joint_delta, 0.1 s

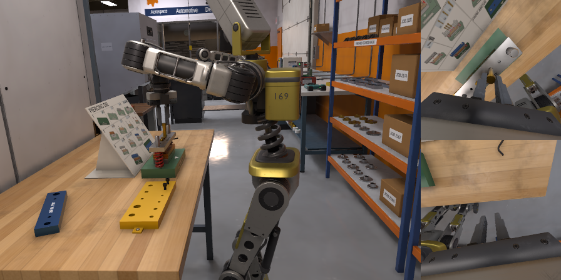R joints 123 85 -106 117 100 -104 12, 337 -385 1083, 0 0 -100, 34 -94 0, 18. L joints 108 12 -102 97 106 -80 33, 398 -11 1036, 1 0 -100, -74 -67 -1, 19. Torso joints 447. Base. Camera -141 1141 1283, 28 -93 -25, -96 -28 -4

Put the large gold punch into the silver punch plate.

L486498485504485518505481 B500500500
